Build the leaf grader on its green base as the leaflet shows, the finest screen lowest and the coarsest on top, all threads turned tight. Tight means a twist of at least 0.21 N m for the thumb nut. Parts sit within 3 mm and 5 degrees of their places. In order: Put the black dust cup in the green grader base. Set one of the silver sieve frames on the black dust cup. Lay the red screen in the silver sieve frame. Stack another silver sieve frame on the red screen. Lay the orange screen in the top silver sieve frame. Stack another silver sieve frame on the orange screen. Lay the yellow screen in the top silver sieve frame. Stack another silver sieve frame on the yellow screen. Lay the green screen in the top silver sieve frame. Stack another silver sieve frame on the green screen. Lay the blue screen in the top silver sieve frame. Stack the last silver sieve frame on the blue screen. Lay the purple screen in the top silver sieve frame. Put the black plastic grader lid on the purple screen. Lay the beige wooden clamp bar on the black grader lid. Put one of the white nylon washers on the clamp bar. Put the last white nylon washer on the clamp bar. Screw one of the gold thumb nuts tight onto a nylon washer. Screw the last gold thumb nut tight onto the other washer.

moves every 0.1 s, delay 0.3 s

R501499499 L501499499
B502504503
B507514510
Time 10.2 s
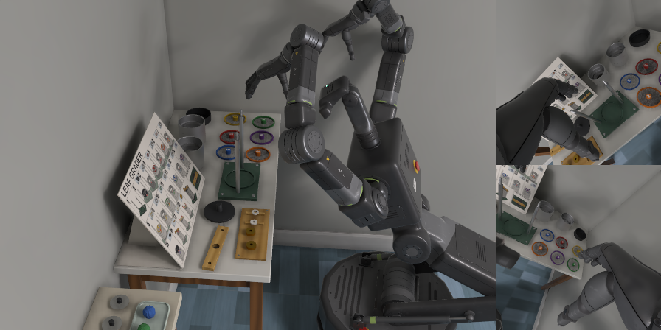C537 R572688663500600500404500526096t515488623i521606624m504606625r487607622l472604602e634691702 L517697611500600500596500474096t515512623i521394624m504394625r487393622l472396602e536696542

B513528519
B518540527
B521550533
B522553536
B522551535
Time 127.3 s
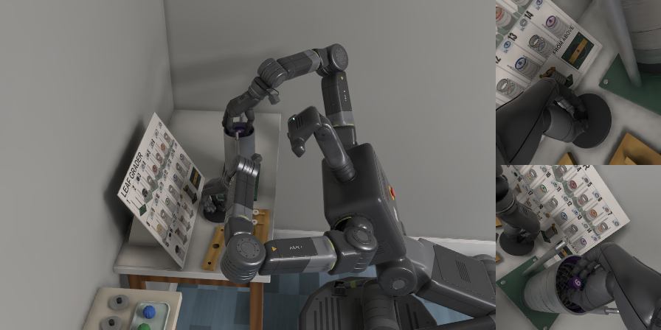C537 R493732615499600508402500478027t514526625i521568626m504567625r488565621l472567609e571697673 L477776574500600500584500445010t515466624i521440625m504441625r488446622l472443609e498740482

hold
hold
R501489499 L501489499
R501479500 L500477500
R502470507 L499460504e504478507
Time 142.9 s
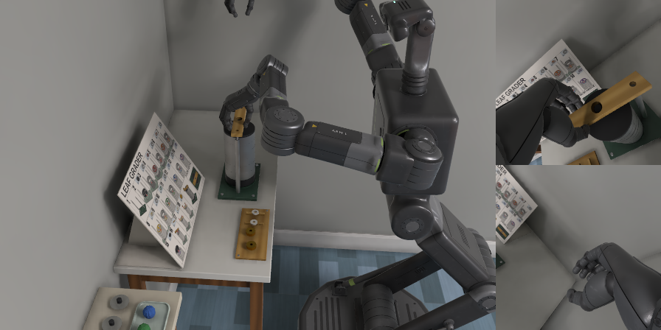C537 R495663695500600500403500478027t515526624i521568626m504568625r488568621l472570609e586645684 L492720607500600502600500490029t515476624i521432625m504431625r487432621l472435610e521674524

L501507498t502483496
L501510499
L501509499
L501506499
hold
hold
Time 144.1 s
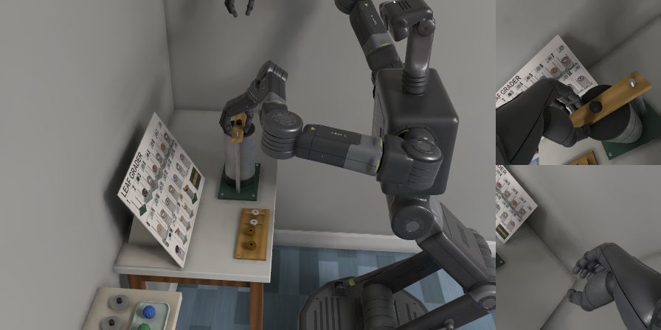C537 R495663695500600500403500478027t515526624i521568626m504568625r488568621l472570609e586645684 L492724607500600501599500490030t515476624i521432625m504431625r487432622l472435610e521677524

L501487499t500502500i500497500m500497500r500497500l500496500
L501479499t500506500i500494500m500494500r500493500l500489500
L501475499t500505500l500488500
L501477499
L501483499l501497499
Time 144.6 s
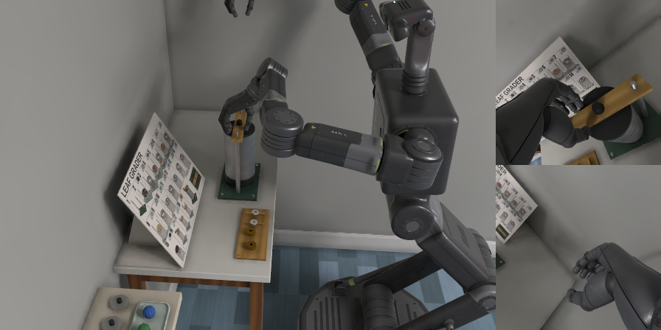C537 R495663695500600500403500478027t515526624i521568626m504568625r488568621l472570609e586645684 L492721607500600501600500490036t515479625i521428626m504428625r487428621l472431610e521676524

L502491499
L501496499
L501498499
hold
hold
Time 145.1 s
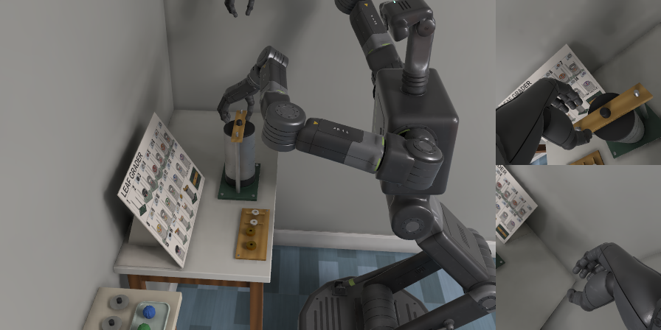C537 R495663695500600500403500478027t515526624i521568626m504568625r488568621l472570609e586645684 L492713607500600501600500490045t515483625i521423626m504423625r487423622l473421609e522672524

Lt500501500i500498500
Lt500507501i499491501m500509497r500505498l500501500
Lt500517501i497481501m501525480r501522487l502515498
Lt500524499i495478499m502532460r502534467l506536482
Lt500522498i495480497m501521460r502530453l506538463
Li498489497m501508470r502516462l503524456
Li499495498m501502489r501504480l500505470
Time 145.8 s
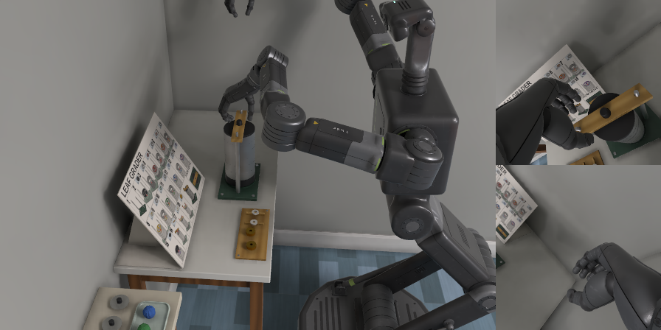C537 R495663695500600500403500478027t515526624i521568626m504568625r488568621l472570609e586645684 L492713607500600501600500490054t515494626i519409627m505441614r488437614l474430608e522671524

Lm500501494l501500488
Lr500499495l501499495
Lm500500497
Ll500500498
hold
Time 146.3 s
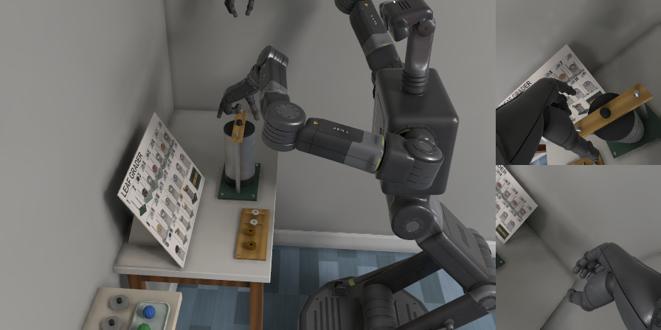C537 R495663695500600500403500478027t515526624i521568626m504568625r488568621l472570609e586645684 L492713607500600501600500490071t515512623i515395624m506457576r490461570l479461562e522672524

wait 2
L501497493
L501496485t500493501i499509502e498497488
L501503470t500488502i499515502e496498472
L501515458500501500500t501485500i500517495
L503527454500503500500t500488495i500513491
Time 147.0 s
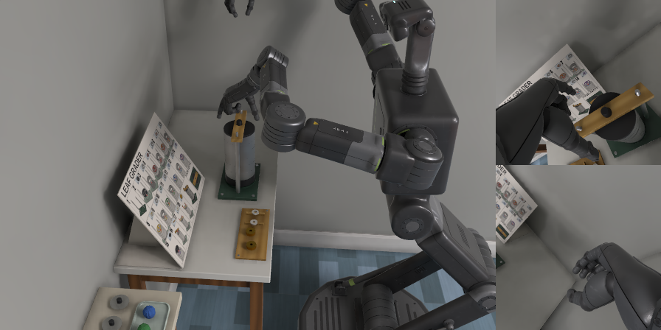C537 R495663695500600500403500478027t515526624i521568626m504568625r488568621l472570609e586645684 L492713606500600501600500490071t515512623i515395623m506457574r490460566l479461560e522671524

L506539457500505500500t500490491i501511484
L509545465500507500500t500489484i501511487
L512550472500508500500t501490486i502511492e500526468
L514552478499508500500t501488490i500504497e501526474
L515552480499508500500t500496496i500503499e502527479
